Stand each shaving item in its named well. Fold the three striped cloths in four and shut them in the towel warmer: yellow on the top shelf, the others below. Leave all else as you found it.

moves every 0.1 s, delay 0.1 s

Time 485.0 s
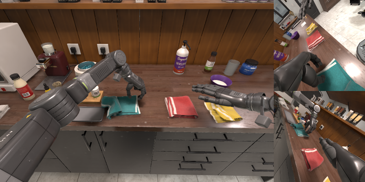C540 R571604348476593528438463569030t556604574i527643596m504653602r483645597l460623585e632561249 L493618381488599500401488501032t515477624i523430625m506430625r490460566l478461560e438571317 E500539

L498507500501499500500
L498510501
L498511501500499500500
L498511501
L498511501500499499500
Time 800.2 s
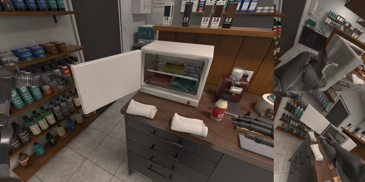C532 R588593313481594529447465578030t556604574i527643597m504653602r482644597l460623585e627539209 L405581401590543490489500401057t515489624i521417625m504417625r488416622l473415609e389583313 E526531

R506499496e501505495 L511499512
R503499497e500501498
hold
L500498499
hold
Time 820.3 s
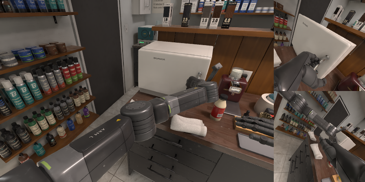C531 R590593313481594529447465577030t556604574i527643597m504653602r482644597l460623585e627541208 L581587410569544558564502423051t515487625i521421626m504420625r488419621l472417610e496571326 E526531

L486494500t500510500i505467495m500490500r500490500l500493499e480499515
L480490493t500514500i505464492m500485500r500485500l500490498e470500520
L476487486t500517500i504470490m500483500r500483500l500489496e465504519
L472483478t501516498i499492497m500484500r500487500l500487494e463504519
L468482475i496509505r500492500l500490495
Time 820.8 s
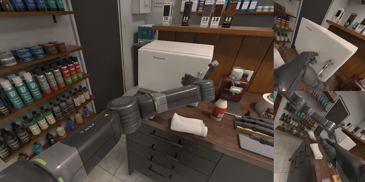C532 R590593313480594528447466578030t556604574i527643597m504653602r482644597l460623585e627541206 L573583405568544558564502423096t514505625i526379617m504401625r488401622l472404607e485572331 E526531

L465484474i496515507m500495500r500494500
L464487476499500500500i497511505
L463488478
L463489479500500499500e465501508
L463489478500500499500e467500506
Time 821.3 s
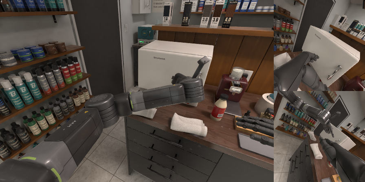C532 R590593312480594529447465578030t556604574i527643597m504653602r482644597l460623585e627541207 L557576393568544558564501423096t515512623i521394624m504394625r488393622l472396602e466574339 E526531

L463489477e467499505
L462489477e469501503
L463490478499500500500e470500502
L467490481e474499501
L473492484e479498500
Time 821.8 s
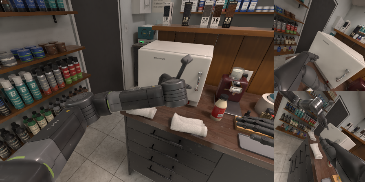C532 R590593312480594529447465578030t556604574i527643597m504653602r482644597l460623585e627541207 L539571383569544558564500423096t515512623i521394624m504394625r488393622l472396602e449574341 E526531

L480494488e484498500
L486495492
L492497495
hold
hold
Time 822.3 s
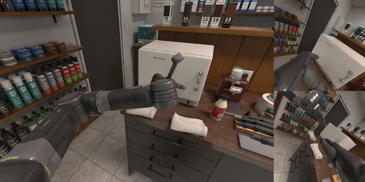C532 R590593313480594529447465578030t556604574i527643597m504653602r482644597l460623585e627541207 L532569378569544558564500423096t515512623i521394624m504394625r488393622l472396602e442573341 E526531

hold
hold
L498499499
L496499499
hold
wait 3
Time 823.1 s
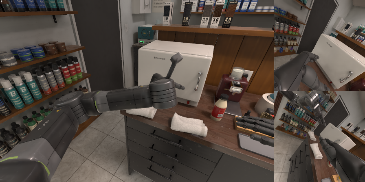C532 R590593312481594529447465578030t556604574i527643597m504653602r482644597l460623585e627541207 L531569378569544558564500423096t515512623i521394624m504394625r488393622l472396602e441573341 E526531

hold
hold
hold
hold
hold
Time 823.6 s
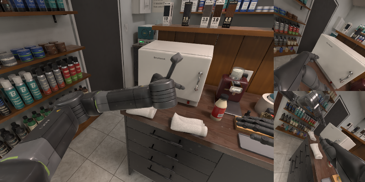C532 R590593313480594529447465578030t556604574i527643597m504653602r482644597l460623585e627541207 L531569378569544558564500423096t515512623i521394624m504394625r488393622l472396602e441573341 E526531

hold
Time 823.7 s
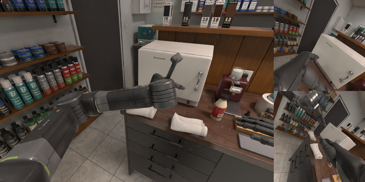C532 R590593313480594529447465578030t556604574i527643597m504653602r482644597l460623585e627541207 L531569378569544558564500423096t515512623i521394624m504394625r488393622l472396602e441573341 E526531

hold
hold
hold
hold
hold
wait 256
done
